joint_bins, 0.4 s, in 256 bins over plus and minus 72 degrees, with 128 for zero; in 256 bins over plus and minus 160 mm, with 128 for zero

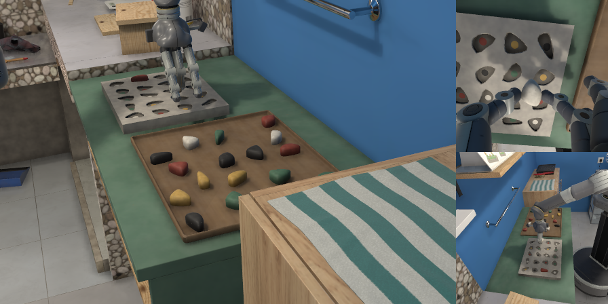R joints -22 67 -57 94 47 68 54, 627 -160 94, 0 0 -100, -64 -77 0, 32, tips 0 -30 176, 30 95 176, 0 25 178, -30 101 173. Torso joints 887. Base. Camera -622 -1006 628, 78 44 -45, 46 -88 -5

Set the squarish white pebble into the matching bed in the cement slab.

112 130 127 125 128 130 142 29 128 128 128 128 128 128 128 128 128 128 123 131 128 128 128 128
